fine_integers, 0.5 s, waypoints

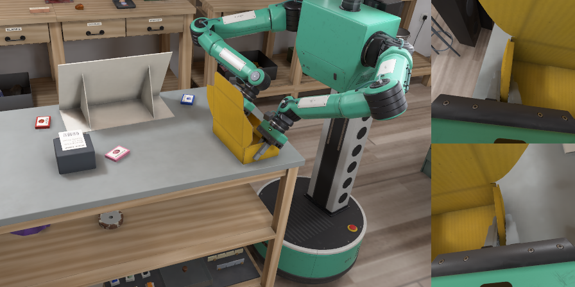R 524 -99 897, 64 -9 -76, -13 -99 0, 9. L 557 124 887, 61 -9 -78, -14 -99 0, 9. Base. Camera 1503 1096 1823, -51 -65 -56, -81 58 7
52400,-9905,89686,29017,-1952,10618,936,55672,12408,88657,29175,-2013,10141,894,0,0,0

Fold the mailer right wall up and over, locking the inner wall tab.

52445,-9973,87376,28916,-1867,10610,835,55829,12595,88360,28983,-2021,10585,0,-7,8,0
